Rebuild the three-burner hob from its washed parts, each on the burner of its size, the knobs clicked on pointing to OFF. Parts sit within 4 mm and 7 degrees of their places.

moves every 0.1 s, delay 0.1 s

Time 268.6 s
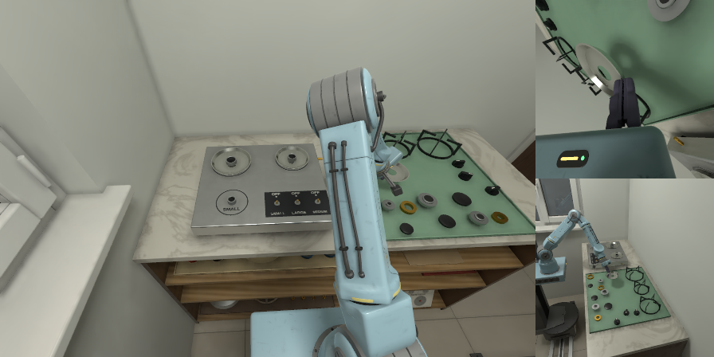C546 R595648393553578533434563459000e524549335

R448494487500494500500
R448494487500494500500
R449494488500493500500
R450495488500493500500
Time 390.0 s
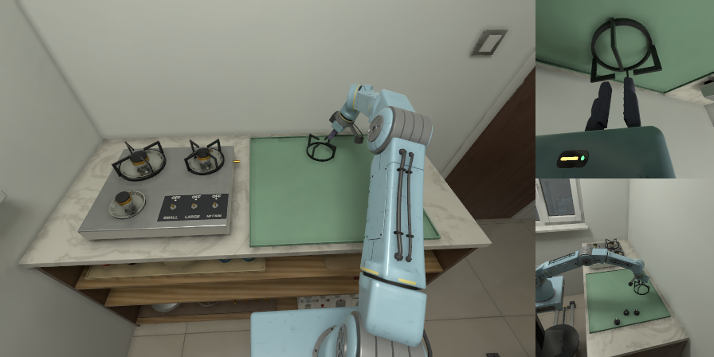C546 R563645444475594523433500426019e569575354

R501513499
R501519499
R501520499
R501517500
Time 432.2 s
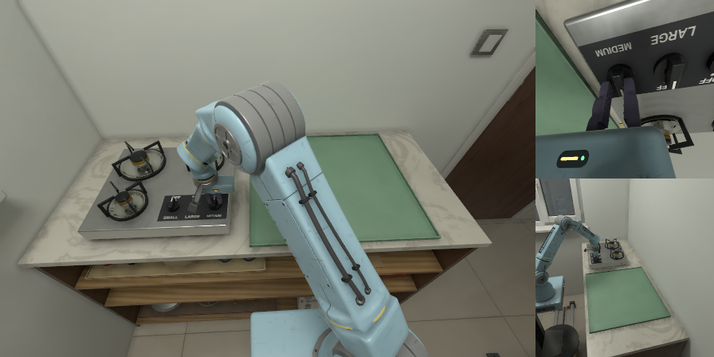C546 R458649367500600501400500496023e498546318

R500497500
R499491500
R501484500499500500500
R507477501
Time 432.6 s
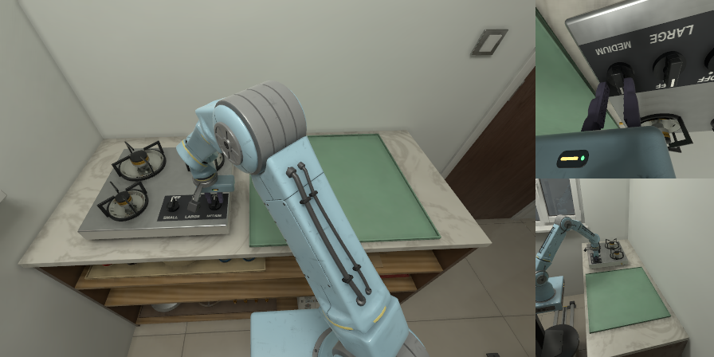C546 R457647367500600501400500496023e499546317

R516469501500500500540
R526463501500500500540
R533460502500500500540
R536460502500500500540
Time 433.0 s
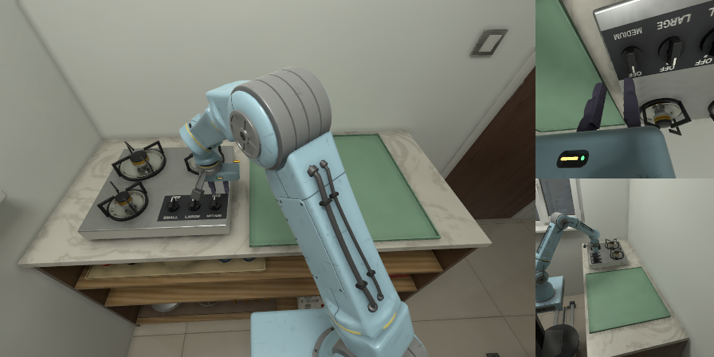C546 R464634367500600500400500496033e506539313

R535462501
R535464502
R532470502
R525479501
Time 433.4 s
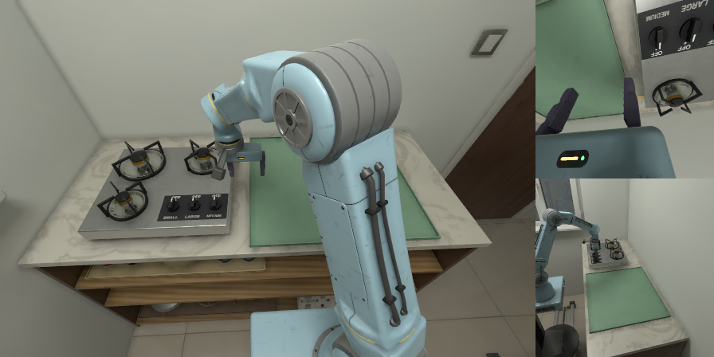C546 R480617368500600501400500496072e518530305

R515488500
R506495501
hold
R500501500
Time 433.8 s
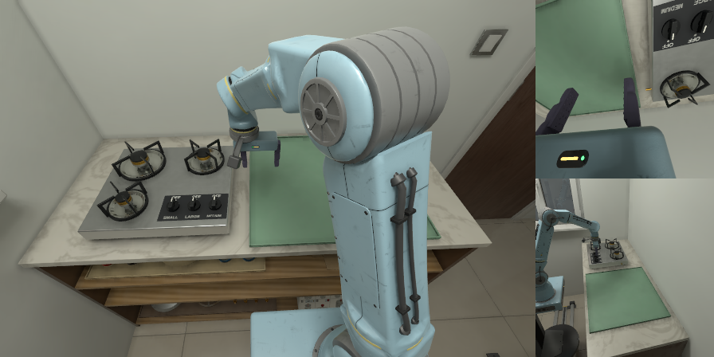C546 R487610368500600500400500496072e523527302

hold
hold
hold
hold
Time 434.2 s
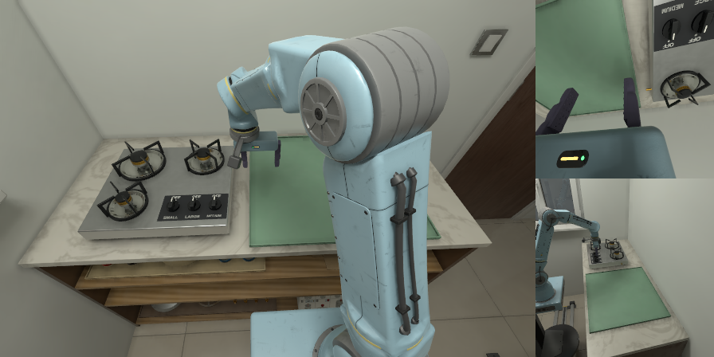C546 R487611368500600500400500496072e523527302

hold
hold
hold
hold
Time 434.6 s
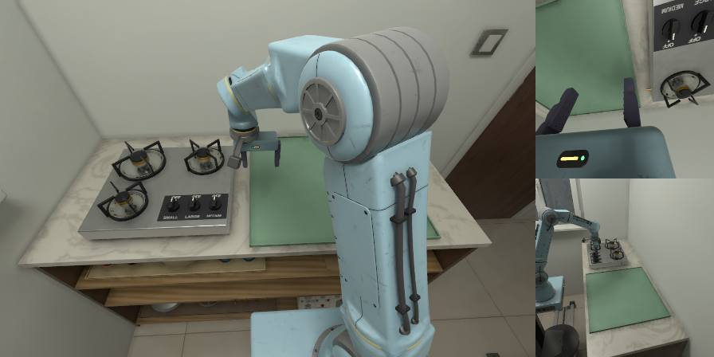C546 R487611368500600500400500496072e523527302

hold
hold
hold
hold
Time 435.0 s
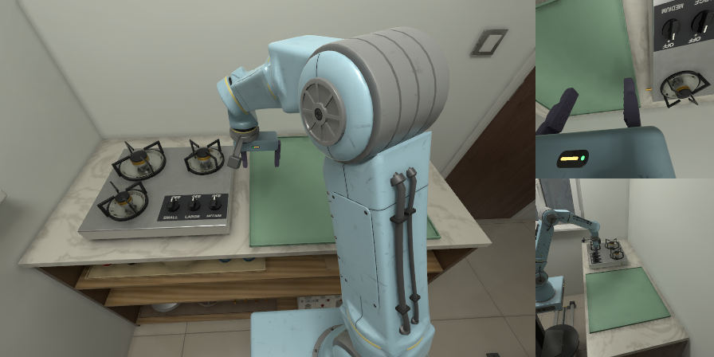C546 R487611368500600500400500496072e523527302

done
